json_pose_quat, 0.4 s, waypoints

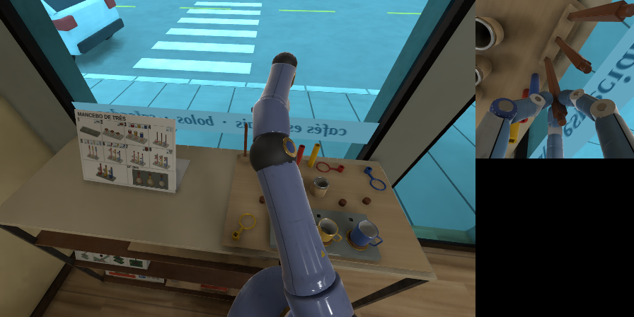R 678 99 216, 15 -1 -99, 99 0 15, 10, tips 0 -11 146, 12 7 148, -12 7 148. Base. Camera 20 161 698, 69 9 -72, 12 -99 0
{"arm": {"position": [0.678, 0.099, 0.216], "rotation": [0.055, 0.704, 0.706, 0.051], "gripper": 0.010, "thumb": [0.000, -0.011, 0.146], "index": [0.012, 0.007, 0.148], "middle": [-0.012, 0.007, 0.148]}, "base": [0.000, 0.000, 0.000]}

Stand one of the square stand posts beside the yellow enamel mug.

{"arm": {"position": [0.656, 0.088, 0.270], "gripper": 0.000, "thumb": [0.000, -0.011, 0.147], "index": [0.001, 0.006, 0.143], "middle": [-0.002, 0.006, 0.144]}}
